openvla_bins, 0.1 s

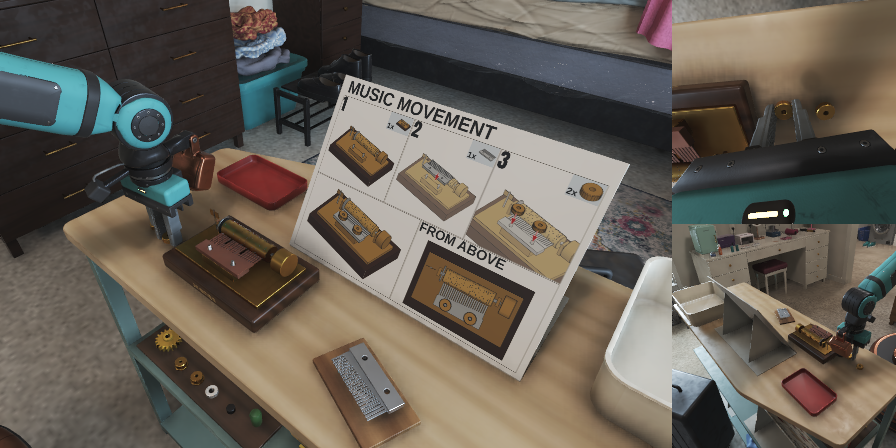R -290 18 809, -1 78 62, -85 -33 41, 23. Camera 1304, 1 -78 -62

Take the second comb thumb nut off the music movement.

128 128 128 128 128 128 0
